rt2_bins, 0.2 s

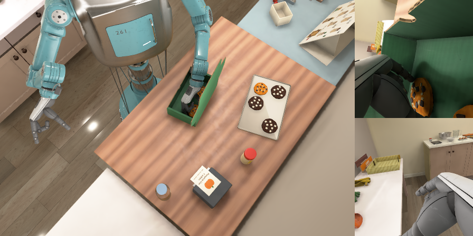R 451 -406 1256, 74 7 -67, 9 -100 0, 72, tips 15 -12 123, 15 105 124, 6 44 75. L 416 168 915, 48 15 -87, -33 94 -2, 54, tips 15 1 124, 15 -93 126, 6 -43 74. Base. Camera 927 -79 2250, -35 11 -93, 35 93 -2

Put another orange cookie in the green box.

0 128 128 128 128 128 128 64 128 128 128 128 128 128 128 128 128 128 128 131 128 128 128 115 128 129 128 128 127 128 128 128 128 128 128 128
